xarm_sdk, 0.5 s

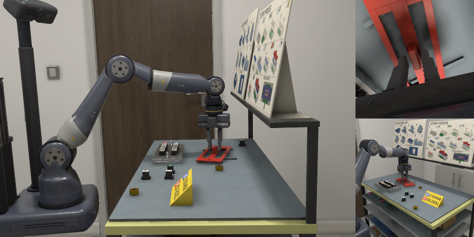R 620 23 45, 0 0 -100, 92 -40 0, 25. Base. Camera 351 -1225 342, 11 98 -15, 99 -11 -4
arm.set_servo_cartesian([620.4, 23.0, 45.2, 179.9, 0.0, 66.3])
arm.set_gripper_position(192)
base.move(0.0, 0.0, 0.0)

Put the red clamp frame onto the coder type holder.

arm.set_servo_cartesian([620.1, 23.0, 45.6, 179.9, 0.1, 65.8])
arm.set_gripper_position(53)
